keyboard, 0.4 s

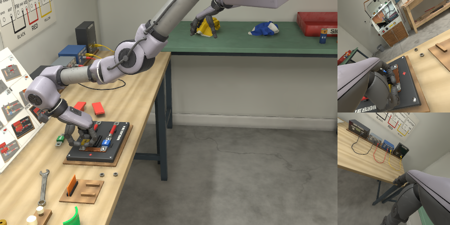R 149 521 1805, 0 100 0, -86 0 50, 96, tips 15 -12 123, 26 105 124, 5 106 125, -16 106 122, -40 102 103. L -292 670 1081, 0 100 0, -99 0 -15, 2, tips 16 -33 108, 22 -56 110, 5 -43 69, -11 -41 62, -27 -38 56. Base. Camera 704, -1 46 89, 100 3 0

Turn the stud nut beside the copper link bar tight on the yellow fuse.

L> a3 f1 q39 z4 thumb 0 1 0 index 0 -4 0 middle 0 0 4 ring 0 1 2 little 0 0 2
